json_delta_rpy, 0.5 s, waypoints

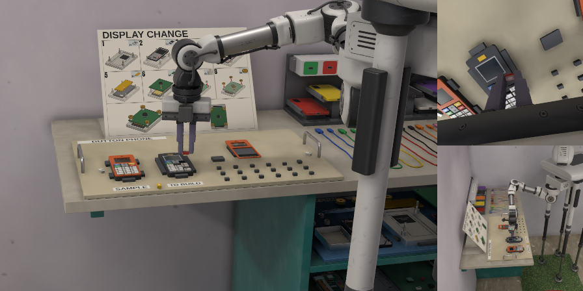R 704 56 53, 0 0 -100, -70 -71 0, 14. Base. Camera -525 1120 633, 68 -65 -33, -68 -73 3

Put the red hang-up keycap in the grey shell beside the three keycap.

{"arm": {"position": {"x": -13.6, "y": 19.8, "z": -7.9}, "rotation": {"roll": 0.1, "pitch": 0.2, "yaw": 16.8}, "grip": 0.08}}
